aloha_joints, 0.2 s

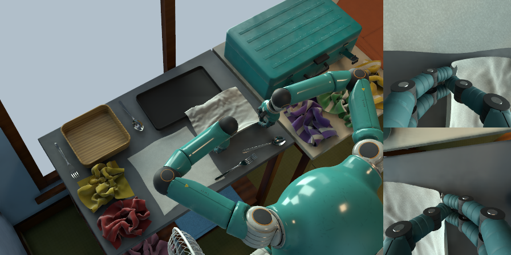R joints 106 63 -70 119 77 -86 -99, 502 -127 823, 25 1 -97, -97 2 -25, 0, tips 0 -4 145, 12 4 147, -12 4 147. L joints 108 59 -71 117 -104 87 81, 506 106 824, 25 0 -97, 97 -2 25, 0, tips 0 6 145, 12 -2 147, -12 -2 147. Torso joints 352. Base. Camera -211 707 2466, 43 -29 -85, -53 -85 2
[1.882, 1.036, -1.239, 2.036, -1.809, 1.519, 1.413, 0.00, 0.000, 0.006, 0.145, 0.012, -0.002, 0.147, -0.012, -0.002, 0.147, 1.851, 1.107, -1.221, 2.076, 1.341, -1.498, -1.727, 0.00, 0.000, -0.004, 0.145, 0.012, 0.004, 0.147, -0.012, 0.004, 0.147, 0.352, 0.000, 0.000, 0.000]

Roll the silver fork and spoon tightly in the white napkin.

[1.852, 1.038, -1.247, 2.096, -1.809, 1.526, 1.465, 0.00, 0.000, -0.020, 0.129, 0.012, 0.019, 0.135, -0.012, 0.019, 0.135, 1.822, 1.108, -1.230, 2.134, 1.341, -1.504, -1.677, 0.00, 0.000, 0.021, 0.129, 0.012, -0.018, 0.135, -0.012, -0.018, 0.135, 0.352, 0.000, 0.000, 0.000]
